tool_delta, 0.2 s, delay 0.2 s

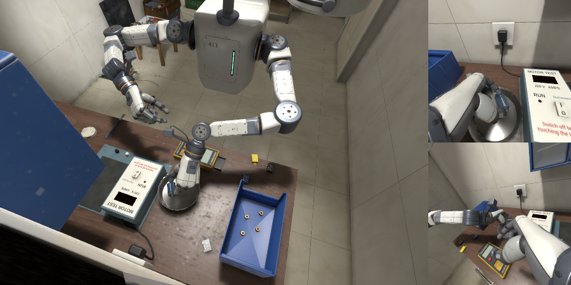R -164 547 500, 82 57 -4, -5 0 -100, 14, tips 15 27 124, 15 67 125, 6 44 74, -10 40 66, -21 39 60. L -137 682 301, -54 84 -6, -13 -1 99, 20, tips 15 -25 124, 15 -73 125, 6 -46 61, -10 -44 54, -23 -43 50. Camera 757, 1 81 58, 100 -1 0

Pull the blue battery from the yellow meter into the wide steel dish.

R500500500500500500501t499499500i500500500m500500500r500500500l500500499 L486499522500500500485t500481494i503521494m500501501r500501501l500500500
